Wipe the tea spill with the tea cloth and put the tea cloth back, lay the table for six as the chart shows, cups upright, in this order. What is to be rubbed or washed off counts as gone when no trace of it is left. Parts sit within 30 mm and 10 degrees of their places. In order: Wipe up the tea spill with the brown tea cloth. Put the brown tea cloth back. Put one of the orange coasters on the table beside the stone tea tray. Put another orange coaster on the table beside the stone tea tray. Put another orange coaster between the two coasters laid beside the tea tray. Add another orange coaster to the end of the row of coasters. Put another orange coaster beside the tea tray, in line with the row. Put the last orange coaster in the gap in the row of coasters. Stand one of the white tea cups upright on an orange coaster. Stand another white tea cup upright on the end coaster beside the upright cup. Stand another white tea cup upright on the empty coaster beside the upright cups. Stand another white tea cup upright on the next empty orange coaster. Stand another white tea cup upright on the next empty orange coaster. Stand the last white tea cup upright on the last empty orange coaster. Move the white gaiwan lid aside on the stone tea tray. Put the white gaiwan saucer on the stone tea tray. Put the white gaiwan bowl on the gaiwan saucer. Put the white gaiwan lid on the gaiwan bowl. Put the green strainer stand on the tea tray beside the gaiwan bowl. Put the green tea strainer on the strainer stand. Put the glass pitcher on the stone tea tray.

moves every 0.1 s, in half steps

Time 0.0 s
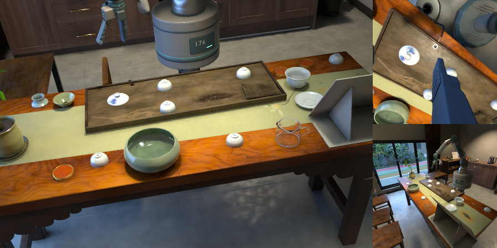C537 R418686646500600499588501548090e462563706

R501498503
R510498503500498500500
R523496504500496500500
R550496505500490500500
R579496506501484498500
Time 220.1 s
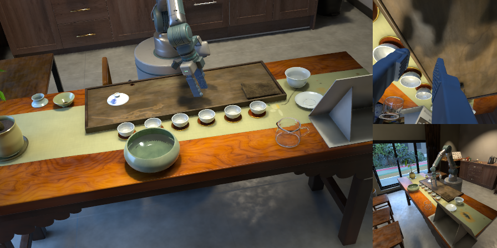C537 R497724603531595501542485590044e470598670

R368492525510518511500
R368492525508518511500
R369492525509518511500
R369492525509516511500
R368494526509516511500
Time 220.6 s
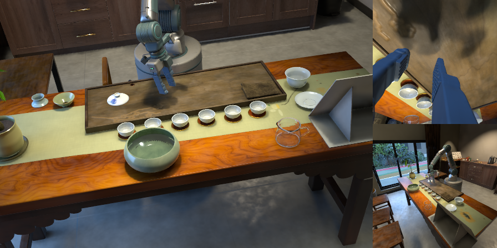C537 R465722609525597504556483581044e460596675

R368494525508518511500
R371492525508518511500
R372492523509516511500
R372492523509516511500
R370494524509516510500
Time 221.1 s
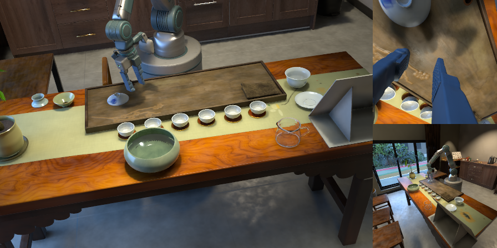C537 R432721615519598507569482570044e450596676

R376492525508516511500
R389494522507514510500
R419494517506510508500
R447498509503506505500
R476498503502504504500
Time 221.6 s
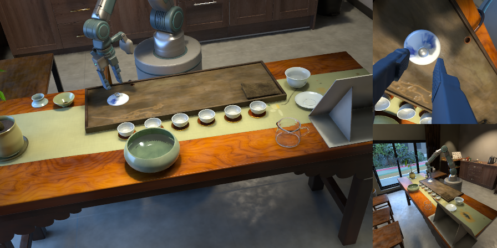C537 R411720619515598510576482563044e442598675

hold
hold
hold
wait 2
R503496503
hold
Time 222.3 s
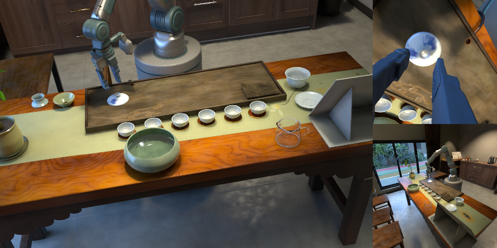C537 R411720619514598511576482562044e442598675

hold
R502498504
hold
R500498503
R500504503
R500514503
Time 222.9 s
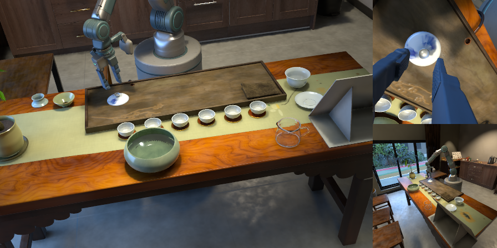C537 R411720619514598511576483562044e442598675

R502532504
R503552503
R503560503
R500552500
R497532500
